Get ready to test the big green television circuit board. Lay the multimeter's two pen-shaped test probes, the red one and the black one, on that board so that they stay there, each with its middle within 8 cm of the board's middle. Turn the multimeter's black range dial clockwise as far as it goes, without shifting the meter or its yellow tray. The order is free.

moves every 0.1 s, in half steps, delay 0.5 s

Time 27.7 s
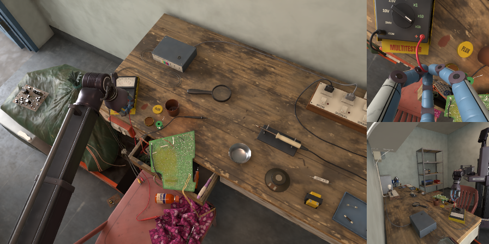C561 R420744399512598519592497461000t500493648i507505648m495502647e407684363

R520496532495428478500
R517494534495428478500
R511494535493428477500
R507496537493428477500
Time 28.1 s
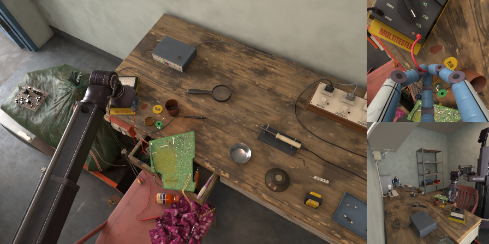C561 R426743402513597521599486503000t500493648i507505648m495502647e412684365

R503496538493428477500
R499496538493428477500
R495496537491428477500
R489496536491428477500
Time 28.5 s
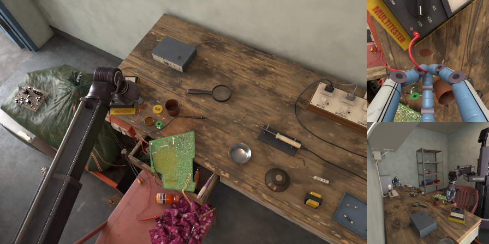C561 R430743407515596524587475544000t500493648i507505648m495502647e414684368

R485498536489430479500
R480498535487430480500
R478498533487430480500
R474500530485428480500
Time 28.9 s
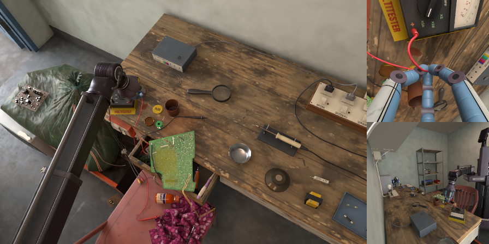C561 R430742414517595527557468576000t500493648i506505648m495502647e414684373

R469502526485428480500
R467502523483428482500
R464504521483428482500
R464504517482428484500
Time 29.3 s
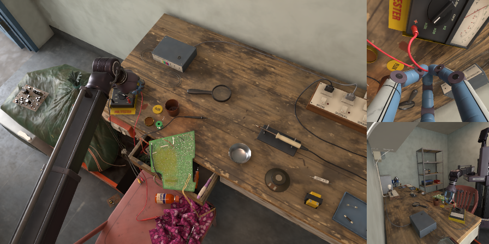C561 R428742420518594528517469593000t500493648i506504648m495502647e412684378

R461504513482428484500
R461504507480428487500
R460504501480428488500
R463506497481432490500
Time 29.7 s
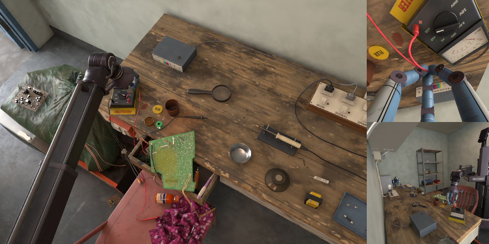C561 R423742425517595527473478594000t500493648i506504648m495502647e408684383

R465506493483436492500
R471504492485444494500
R475502491489454495500
R483502494492466497500
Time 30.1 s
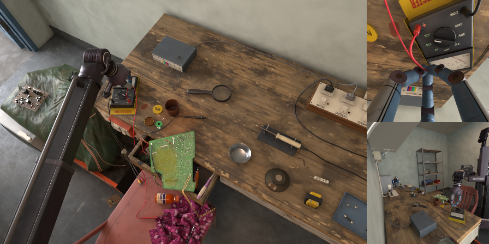C561 R417743427515596524435491575000t500493648i506505648m495502647e403684388

R487502494496478497500
R494500497498488498500
hold
R500498500500498500500
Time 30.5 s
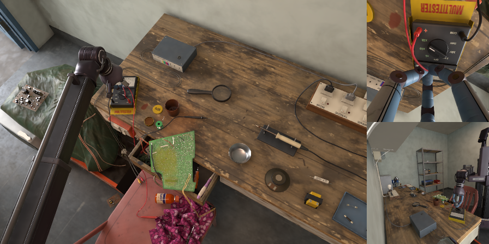C561 R411744426512598519411502546000t500493648i506505648m495502647e400684390

hold
hold
hold
hold
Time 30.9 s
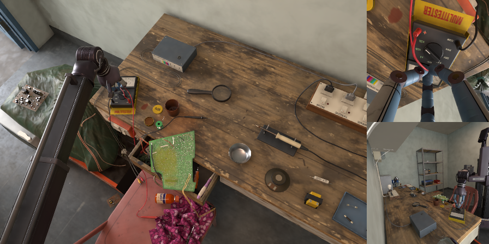C561 R408744425511598517405505530000t500493648i506505648m495502647e398684390

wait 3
R500504500
R500516500e500516500
R500528500e500528500
R500534500e500534500
R500526500e500526500
hold
hold
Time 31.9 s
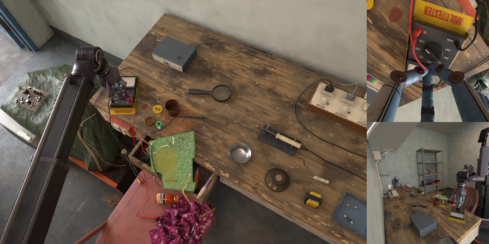C561 R408744425511598517405505530000t500493648i506505648m495502647e398684390

R502502500
hold
hold
R500502502
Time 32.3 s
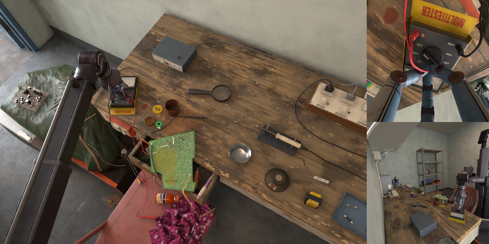C561 R408749425511598517405505530000t500493648i505504648m495502647e398689390

hold
hold
hold
hold
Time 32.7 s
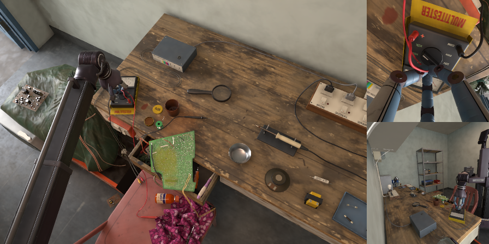C561 R408749425511598517405505530000t500493648i504504647m494502647e398689390

Rt500505497i495496496m506498496
Rt500497498i503501498m498502498
Rt500491499i509504499m493505499
Rt500491499i510505500m492506500
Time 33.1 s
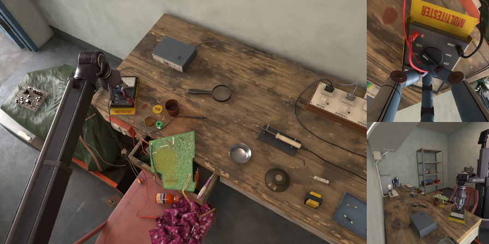C561 R408749425511598517405505530000t500493648i505504647m494502647e398689390

Rt500493500i510505502
R500498498t500497500i511505503m497502501
Rt500500501i510505504
Rt500501500i511505504
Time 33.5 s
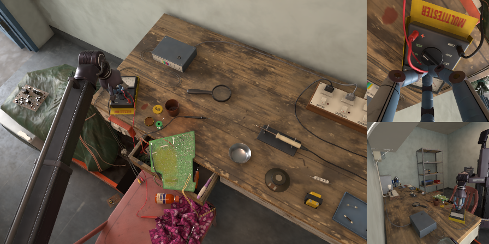C561 R408749425511598517405505530000t500491647i505504646m493503646e398689390

Rt500501500i511505505
Ri512505505
Ri513505505
Ri514506506
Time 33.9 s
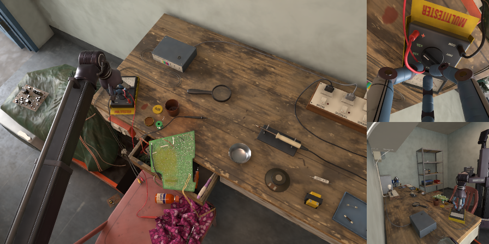C561 R408749425511598517405505530014t500483646i510506644m486508646e398689390

hold
Ri515506507
Ri516507507
Ri517507507
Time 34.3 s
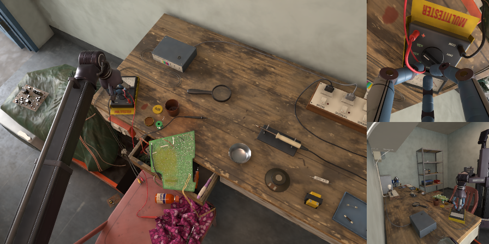C561 R408749425511598517405505530014t500484647i510507644m486508647e398689390

R498498498
R498492498i518508507
R498488498i519508508
Ri518508507
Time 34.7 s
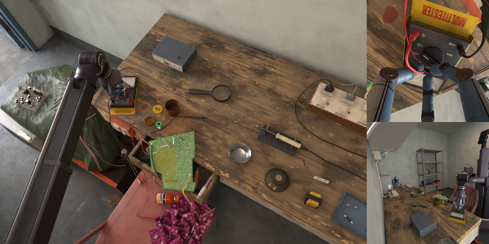C561 R408749425511598517405505530014t500484647i510507644m486508647e398689390

hold
Ri494497497
Ri487494495
Ri487494495
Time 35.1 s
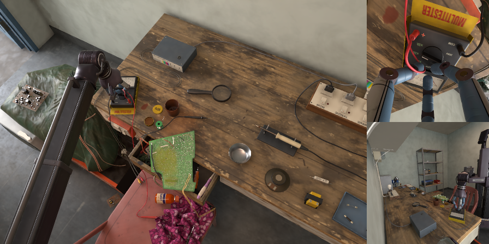C561 R408748425511598517405505530016t500484647i514508646m486508647e398689390

hold
hold
R504500501t500495500i503502499m495503500
R508500503t500489500i508505500m491506500
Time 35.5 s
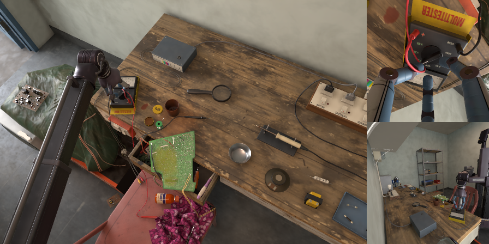C561 R408748425511598517405505530024t500484647i525513651m486508647e398687390

R511500505t500485500i513508500m487508500
R511500505
R509500505
R509498505
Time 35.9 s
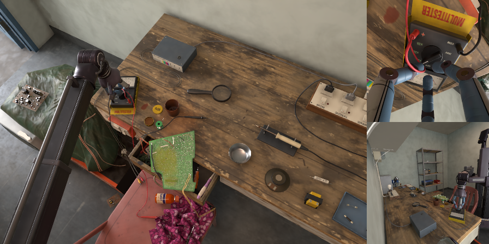C561 R408748425511598517405505530017t500483647i515508647m486508647e398687390

R511500505
R511500505
hold
hold
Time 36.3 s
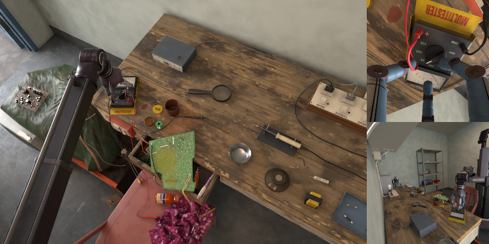C561 R410748426511598517405505530046t500469647i527515647m474515647e399687391

hold
R500498500
hold
hold
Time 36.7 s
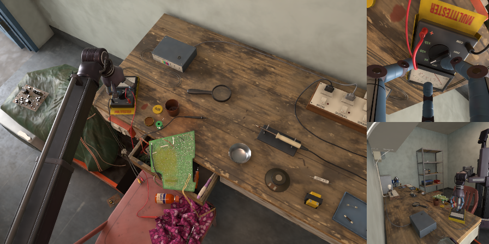C561 R411748427511598517405505530049t500468647i528517647m472516647e401687391

hold
hold
hold
hold
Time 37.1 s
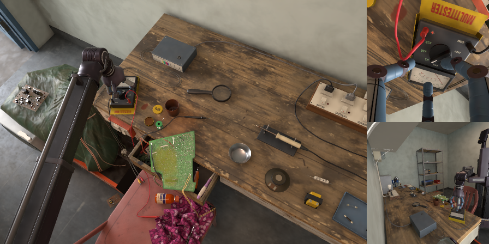C561 R411748427511598517405505530049t500468647i528517647m472516647e401687392

hold
hold
hold
hold
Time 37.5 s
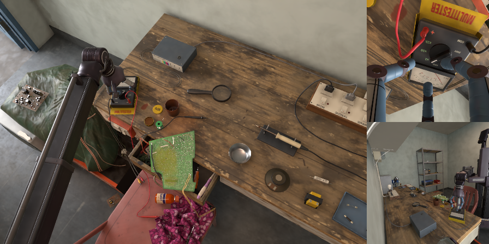C561 R411748427511598517405505530049t500468647i528517647m472516647e401687392

hold
R500492500e500492500
R500476500e500476500
R500456500e500460498
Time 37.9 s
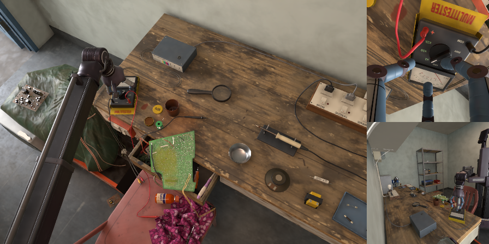C561 R411748427511598517405505530049t500468647i528517647m472516647e401687392

R500440500e499448496
R500432500e499442496
R500436500e500442498
R500446500e502446500
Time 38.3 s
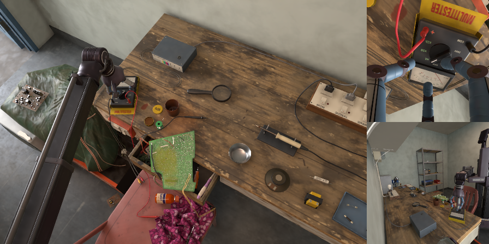C561 R411747427511598517405505530049t500468647i528517647m472516647e401687392

hold
hold
hold
hold
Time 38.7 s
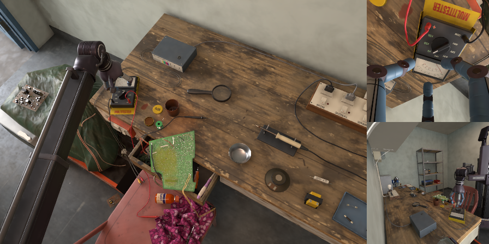C561 R411738427511598518405505530049t500468647i528517647m472516647e401679392

R506500483498494500500t500505500i496497500m504497500
R512500466496486499500t500511500i491494500m509494500
R521500443492476499500t500512500i490494500m510494500
R525502428490468499500t500511500i489494500m510494500
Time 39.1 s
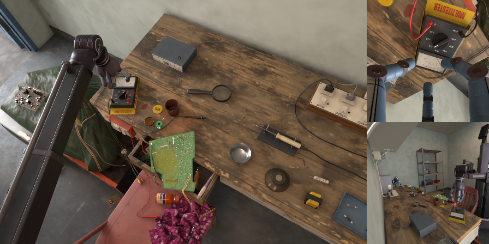C561 R411733427511598517405505530049t500468647i528517647m472516647e401672392

R527502418488464500500t500503499i495498498m505498498
R525502414488462500500t500502500i498499500m502499500
R523502412490462501500t500501500i499499500m501499500
R523502414490464501500t500505499i495497499m505497499
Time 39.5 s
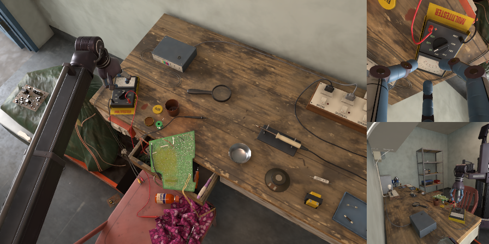C561 R412733424510598516403506525036t500475647i523513647m477513647e402672390

R521502418490466501500t500502500i499499500m501499500
R517502427490468501500t500502499i498499499m502499499
R511500444492474501500t500499501i501500501m499501501
R509500460494482503500i500500501
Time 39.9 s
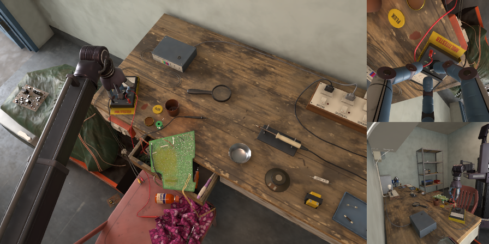C561 R417733410508599512400507504022t500481646i516510646m484509646e407672380

R505500479
R503500490498496500500
hold
hold
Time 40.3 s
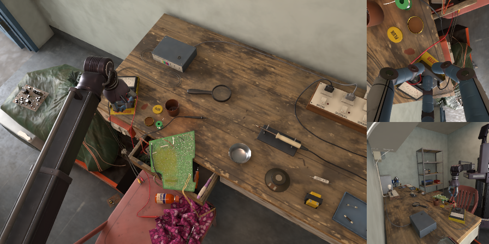C561 R420734397505600507402506484015t500485646i514508646m486508646e411672369

hold
R500500502500508500500
R498500502502516502500
R498500502502524502500
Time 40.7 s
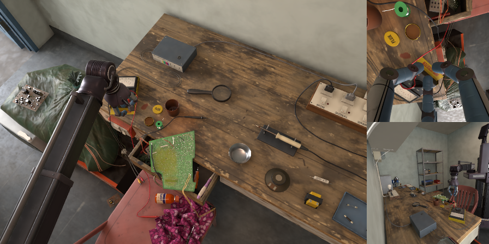C561 R421734393504600506403505478017t500484647i514508647m485509647e413672365

R498500500502528502500
R498500500500526502500
R498500500500520502500
R500500500500512500500
hold
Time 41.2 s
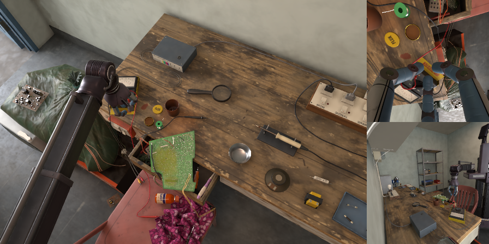C561 R421734393504600506402505481017t500484647i514508647m485509647e412672365

R500500500500502500500
R500500500
hold
hold
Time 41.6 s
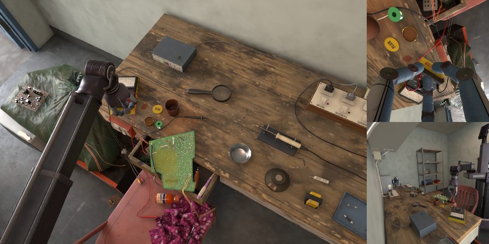C561 R420734393504600506400504496017t500484647i514508647m485509647e412672365

R500504500
R500514500e500516500
R500532500e500532500
R500550500e500546500
R500564500e500554500
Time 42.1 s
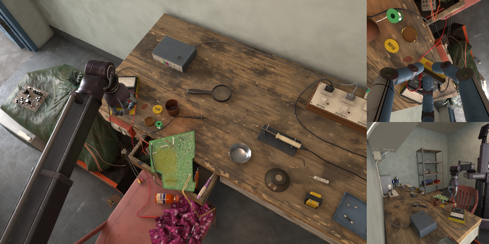C561 R420734393504600506400504498017t500484647i514508647m485509647e412672365

R500570500e500558502
R500570500e500558502
R500570500e500556500
R500568500e500556500
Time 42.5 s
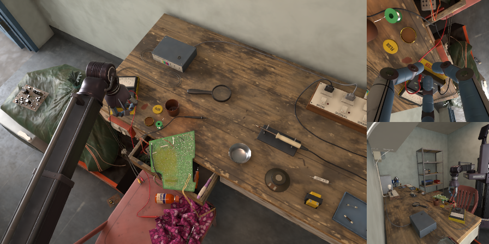C561 R420737393504600506400504498017t500484647i514508647m485509647e412674365

R500568500e500556500
R502562500e500556498
R502550500e500550498
hold
